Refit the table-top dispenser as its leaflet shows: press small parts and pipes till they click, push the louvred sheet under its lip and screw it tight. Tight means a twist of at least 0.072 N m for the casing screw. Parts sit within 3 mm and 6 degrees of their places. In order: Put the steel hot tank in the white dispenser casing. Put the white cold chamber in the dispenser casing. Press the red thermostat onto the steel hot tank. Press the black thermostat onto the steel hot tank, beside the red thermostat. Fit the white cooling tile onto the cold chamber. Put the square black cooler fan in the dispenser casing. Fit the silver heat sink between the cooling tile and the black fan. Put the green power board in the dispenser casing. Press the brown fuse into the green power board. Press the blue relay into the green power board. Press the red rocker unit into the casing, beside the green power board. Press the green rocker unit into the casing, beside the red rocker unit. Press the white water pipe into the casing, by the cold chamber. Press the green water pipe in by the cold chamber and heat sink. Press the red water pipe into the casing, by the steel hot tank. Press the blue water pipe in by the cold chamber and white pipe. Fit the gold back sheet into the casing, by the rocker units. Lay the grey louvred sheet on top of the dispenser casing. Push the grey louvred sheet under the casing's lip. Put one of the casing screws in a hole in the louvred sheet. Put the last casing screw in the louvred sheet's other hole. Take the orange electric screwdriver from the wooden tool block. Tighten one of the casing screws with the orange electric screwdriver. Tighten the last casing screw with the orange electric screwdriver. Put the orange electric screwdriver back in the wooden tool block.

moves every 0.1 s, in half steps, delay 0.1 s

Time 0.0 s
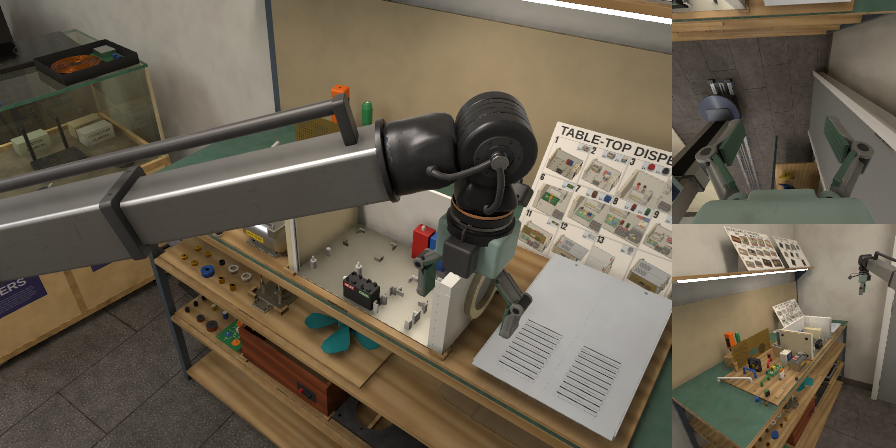C537 R538618367500600500577500436096e514568369

hold
B505500500
B518500500
B534500500
B548500500
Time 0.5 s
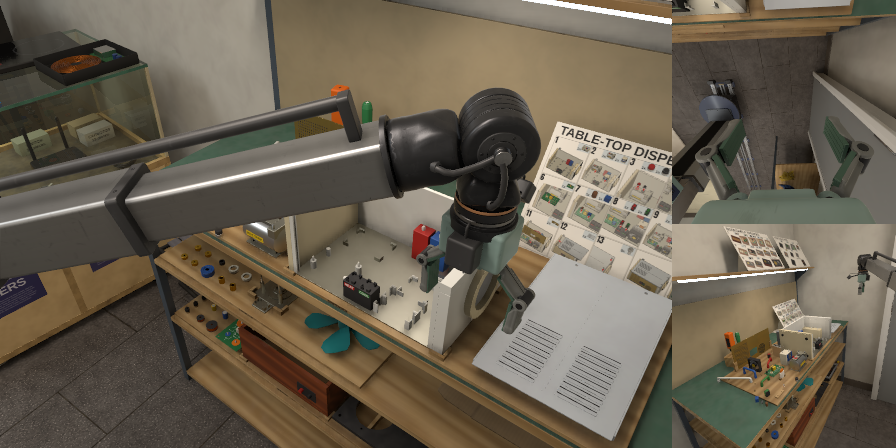C537 R542618371500600500577500436096e518568374

B554500500
B553500500
B543500500
B528500500
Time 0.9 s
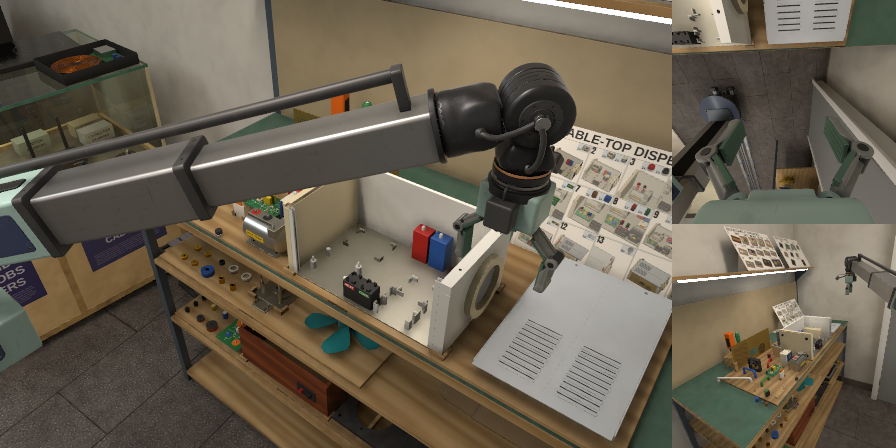C537 R554618387500600500577500436096e529568387

hold
hold
hold
hold
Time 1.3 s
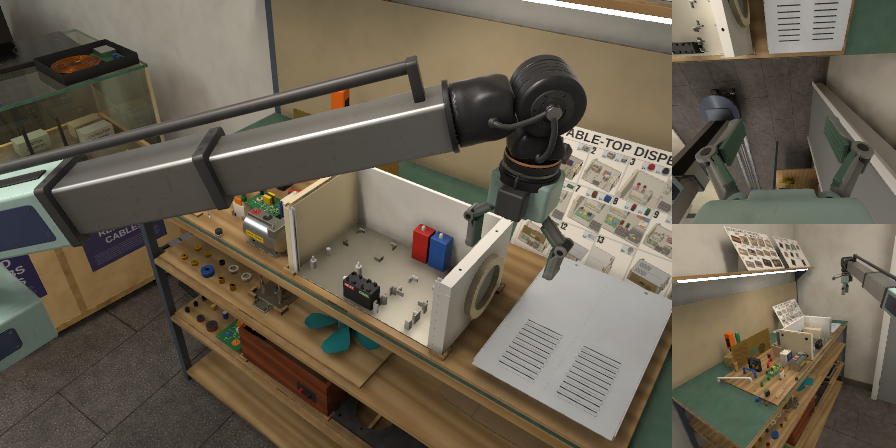C537 R557618389500600500577500436096e533568392

hold
hold
R487502513
R474504531
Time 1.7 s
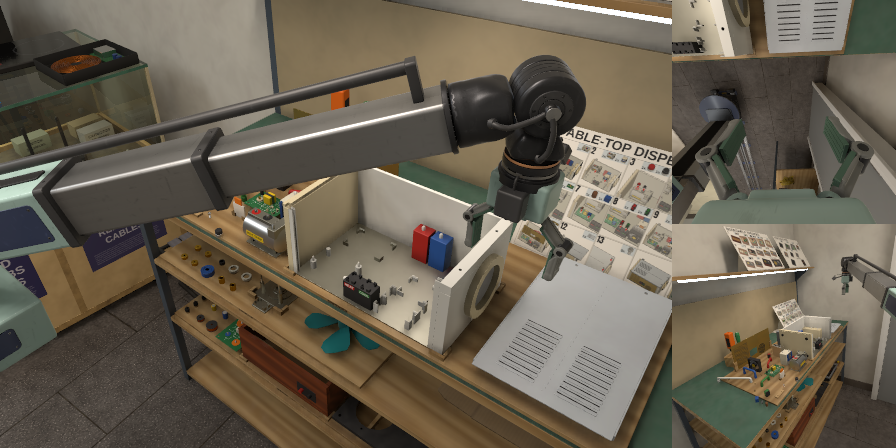C537 R557618390500600500577500436096e533568393

R453506553
R437506569
R421508587
R410510602
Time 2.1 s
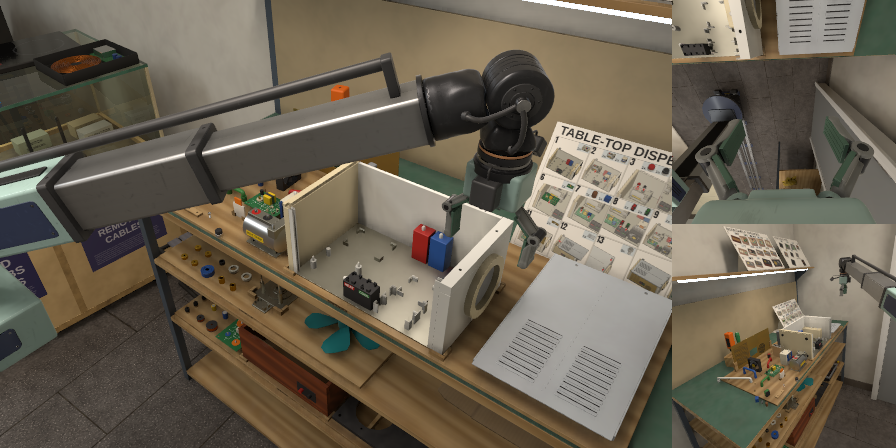C537 R548619400500600500577500436096e524569402

R398512613
R392512619
R390514622
R390512622
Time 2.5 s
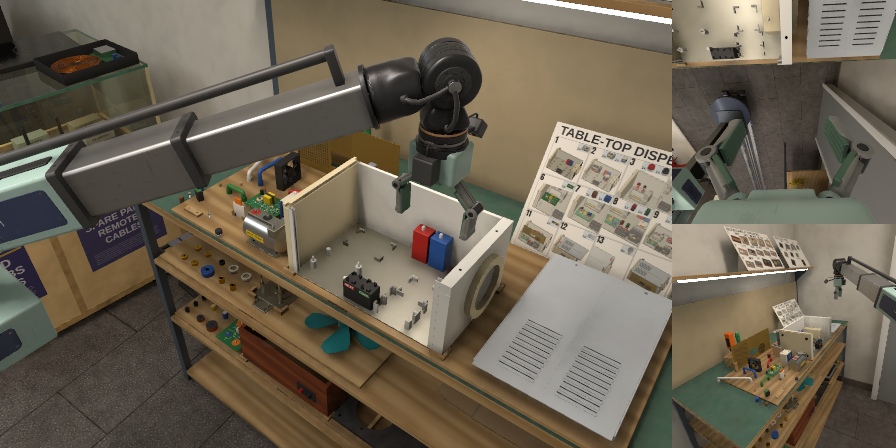C537 R531621419500600500577500436096e507571418

R390514623
R390512623
R389514624
R389514624
